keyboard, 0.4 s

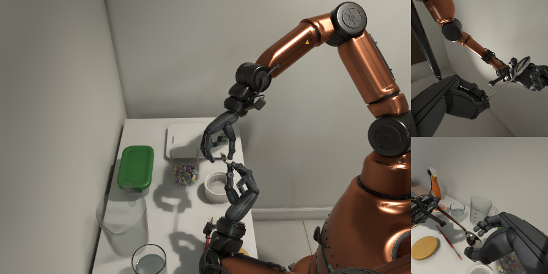R 37 641 625, 11 80 -59, -99 2 -16, 32, tips 12 17 104, 20 61 106, 5 61 105, -8 34 55. L 61 587 540, -35 -69 64, -93 14 -35, 0, tips 14 -34 103, 20 -43 104, 5 -41 105, -8 -36 47. Camera 851, 0 68 74, 100 0 0

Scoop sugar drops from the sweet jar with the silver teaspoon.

R> a3 r25 w19 x1
